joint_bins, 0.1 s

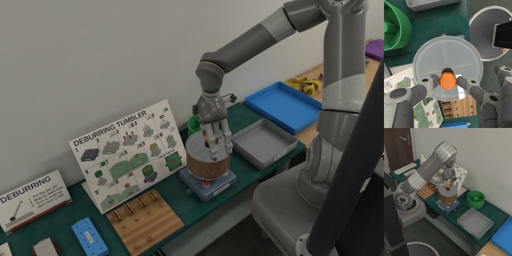R joints 44 38 66 122 -62 60 -139, 490 88 1045, 0 0 -100, -100 10 0, 32, tips 0 -29 176, 30 97 175, 0 26 178, -30 98 175. Torso joints 866. Base. Camera -245 574 1812, 67 -38 -64, -49 -87 -1

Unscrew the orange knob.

119 119 116 128 143 119 155 61 128 126 128 128 128 128 128 129 128 128 128 128 128 128 128 128
